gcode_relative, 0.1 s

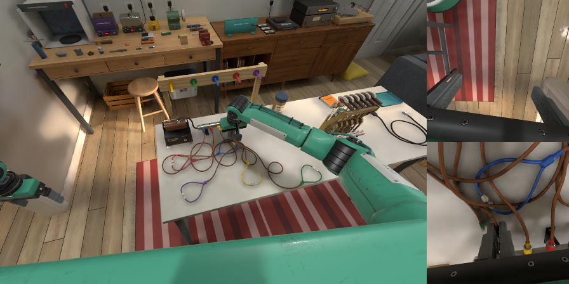R 676 -142 41, 23 4 -97, -16 99 0, 6. L 405 561 76, 0 0 -100, 0 100 0, 110. Base. Head -6 52. Camera 128 -6 691, 61 -6 -79, -10 -99 0

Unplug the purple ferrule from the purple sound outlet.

T1 G91 G1 X0.8 Y-4.5 Z-7.9 A-0.6 B2.2 C0.0 S0.0
